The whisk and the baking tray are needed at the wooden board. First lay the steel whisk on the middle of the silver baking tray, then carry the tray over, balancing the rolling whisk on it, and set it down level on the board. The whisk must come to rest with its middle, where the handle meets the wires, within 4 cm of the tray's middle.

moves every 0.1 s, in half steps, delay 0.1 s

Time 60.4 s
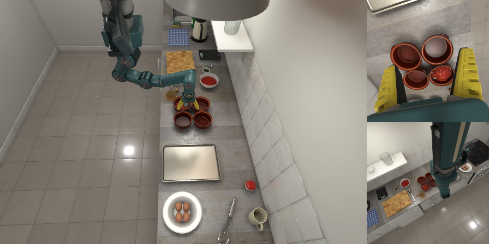C555 R512750458500600500400500494092e446715485

hold
B502500500
B507500500
B515500500
B523500500
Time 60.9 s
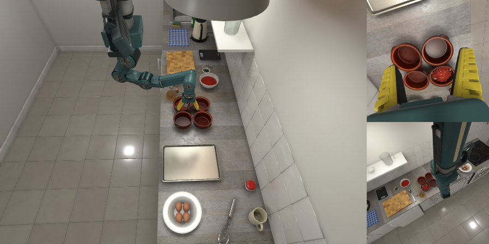C555 R512750456500600500400500494092e446715484

B530500500
B537499499
B543499499
B549500499
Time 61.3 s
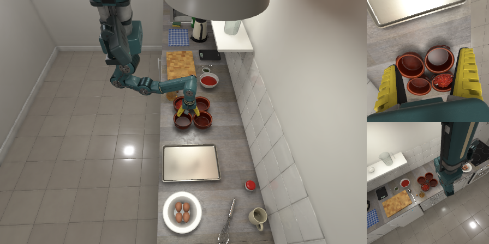C555 R512750442500600500400500495092e446715472

B554500500
B558499500
B562499499
B566500499
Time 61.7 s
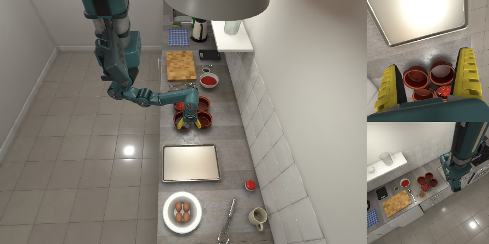C555 R513750414500600500400500495092e447715441

B568500499
B570500499
B571500499
B571499499
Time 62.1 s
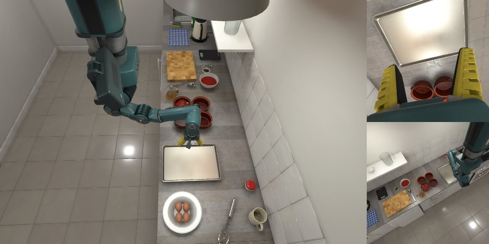C555 R515750383500600500400500495092e449715411

B570499499
B568500500
B566500500
B563500499
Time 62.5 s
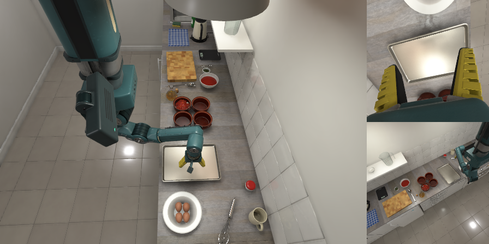C555 R516750356500600500400500495092e450715388

B560500499
B555500499
B550500500
B544500500
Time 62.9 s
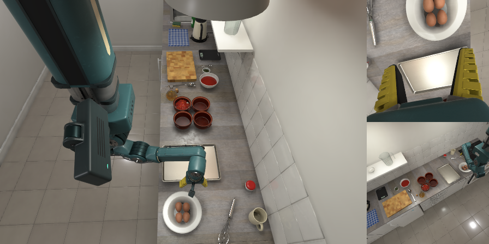C555 R517750328500600500400500495092e452715356

B538500499
B531500499
B525500500
B517500500
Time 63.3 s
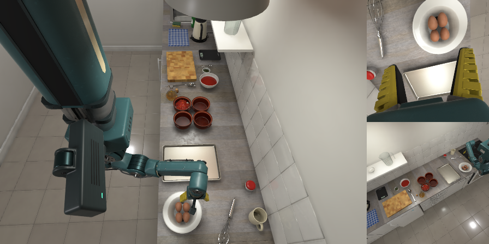C555 R518750315500600500400500496092e452715344

B510500500
hold
hold
hold
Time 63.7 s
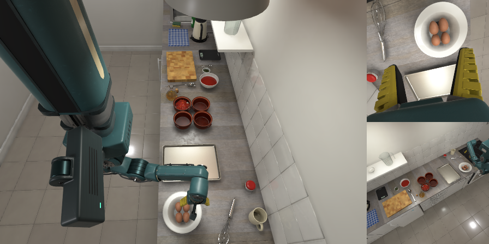C555 R518750311500600500400500496092e452715339

hold
hold
R508502500502502499494
R518504501507504496488
R535508501513508491500
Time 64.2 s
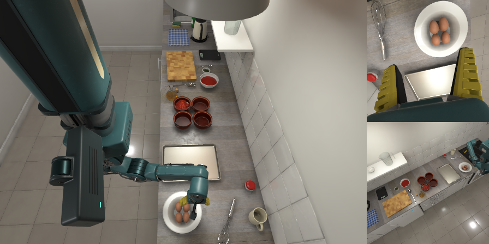C555 R519750311501600501400501497085e454715338

R549512502518512486493
R563514504521514483500
R571516504523516481493
R576516503526516480500
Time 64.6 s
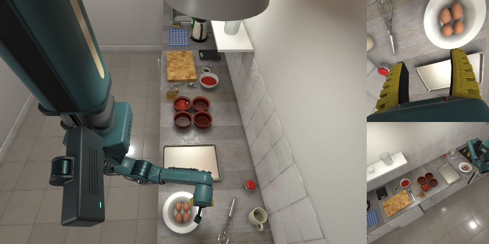C555 R529753312510599513401509505074e458715336

R576516503528518478493
R578516503528518478500
R578516503526518478493
R576516503526518478500
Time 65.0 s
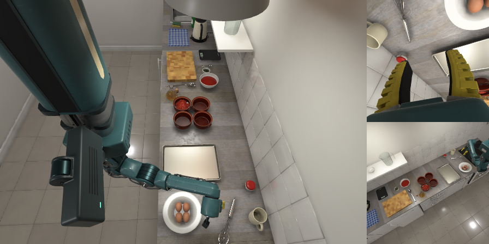C555 R546756313526592530404520521063e466715332

R576518503526518478493
R576516501526518478500
R574514502526518480500
R565514502523516481500
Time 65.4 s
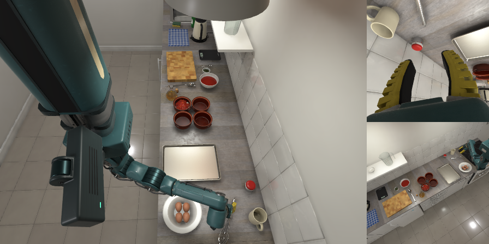C555 R564760314545577545413528540052e474715326

R558512500519514482500
R539510500514510487500
R525506500508506492500
R512502501
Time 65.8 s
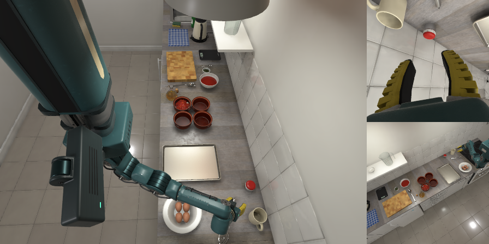C555 R575763314556567550419530550052e477715324

R504500501500502498500
hold
hold
hold
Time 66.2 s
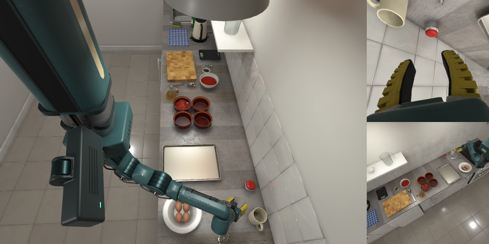C555 R576763314558565550420531552052e478716324

R500508500
R500520500e500530500
R500534500e498548500
R498546500e500550500
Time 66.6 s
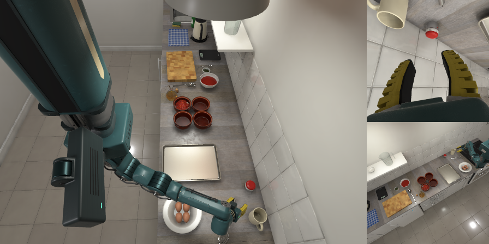C555 R576766314558565550420531552052e478718324

R500550500e500546500
R500554500e500546500
R500550500e500546500
R500542500e500544500
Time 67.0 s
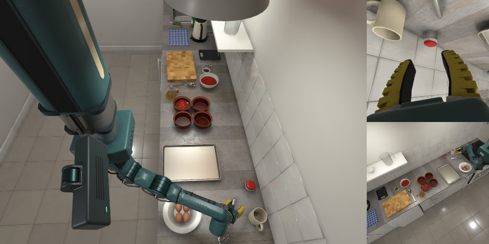C555 R576777314558565550420531552052e478729324

R500540500e500542500
R500544500e500542500
R500542500e500542500
R500540500e500542500
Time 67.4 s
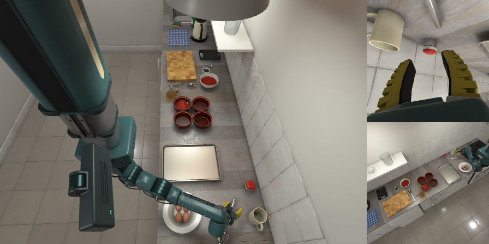C555 R576788314558565550420531552052e478741324

R500540500e500542500
R500540500e500542500
R500536500e500540500
R500528500e500538500
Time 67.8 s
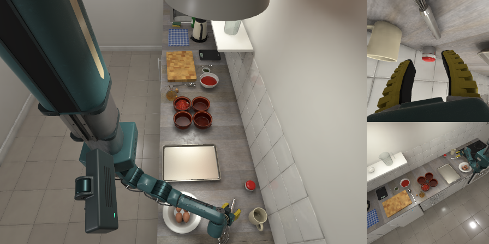C555 R576797314558565550420531552052e478750324

R500516500
hold
hold
R500502500
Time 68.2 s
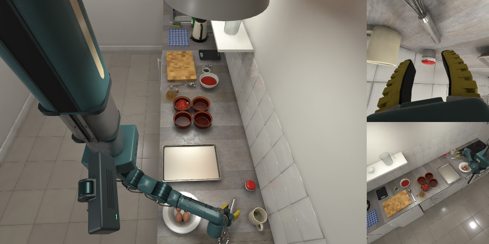C555 R576798314558565550420531552052e478752324

hold
hold
R502506500
R503512503500502500500
R507524506
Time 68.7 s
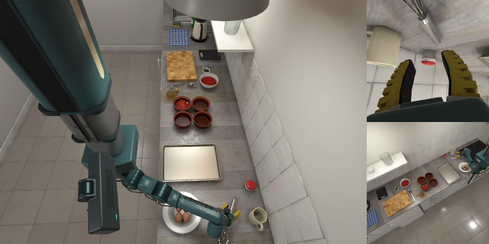C555 R576799314558565550420531552052e478752324

R508540508500504500500
R513548507
R512552509500504500500
R511546507500504500500
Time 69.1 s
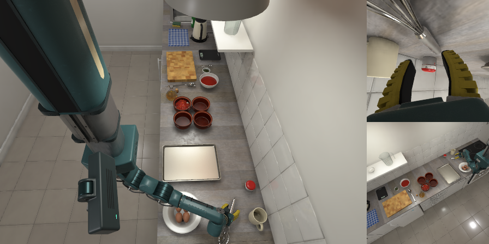C555 R578808316559565548422531554052e479754324

R505538505500504500476
R504526501
R500516500
R500506500
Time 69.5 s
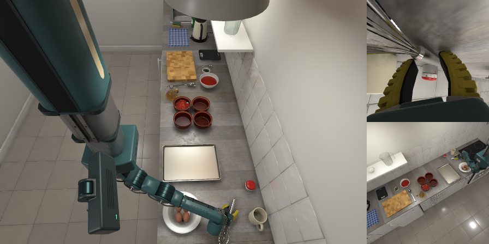C555 R580816317560565547423531555031e481755325

hold
hold
R500500498500500500471
hold
hold
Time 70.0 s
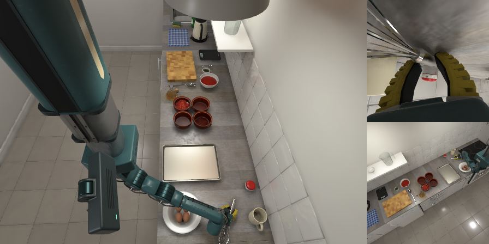C555 R580816317560565547423531555029e481755325

hold
R500498502
R499484504
R499464504
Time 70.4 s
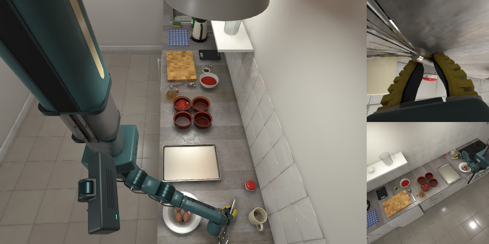C555 R580816317560565547423531555017e481755325

R499442504
R497428505
R497444503
R500478502
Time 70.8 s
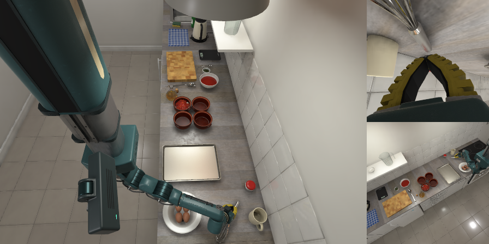C555 R579804318560565547423531556000e478754326

hold
hold
hold
hold
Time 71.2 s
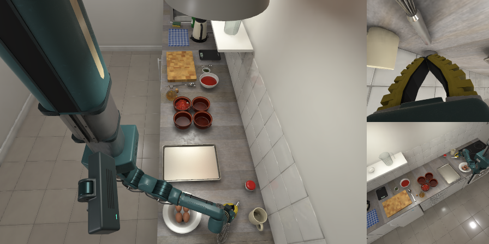C555 R579801318560565547423531556000e478753326

R500500500
hold
R500500500500500500540
R502504500501500502540
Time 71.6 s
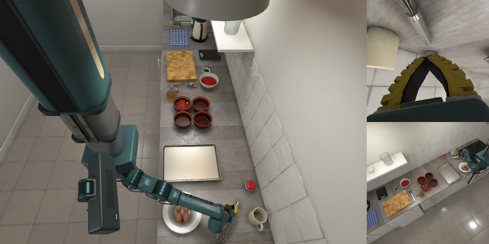C555 R579801318560565547423531555000e478753326

R504510499503500503540
R507518496505500505531
R510524494506500510500
R514532493507500512500
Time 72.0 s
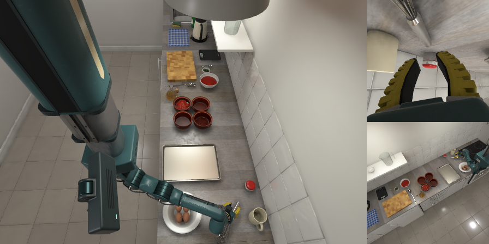C555 R580803318558565549422528556041e480753325

R516538494509500513500
R512538493508500510500
R510532494504500507500
R505528497503500505500
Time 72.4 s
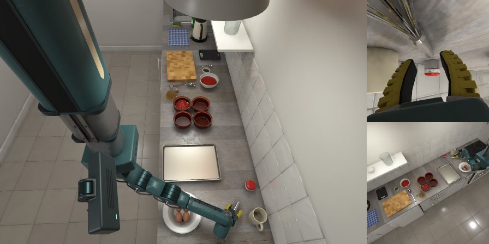C555 R583812316552567553420516557047e492747320

R502522500501500504481
R500516500500500502500
R500510500
hold
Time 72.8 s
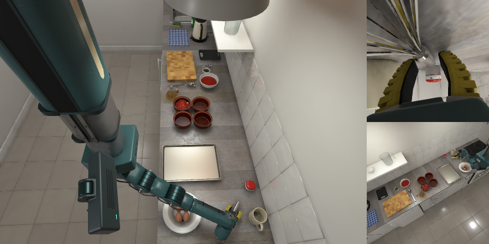C555 R584816316550568554419514557031e494746319

hold
R500500500500500500471
hold
hold
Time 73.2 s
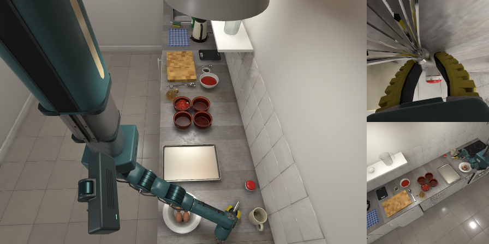C555 R584817316550568554419514557023e494746319

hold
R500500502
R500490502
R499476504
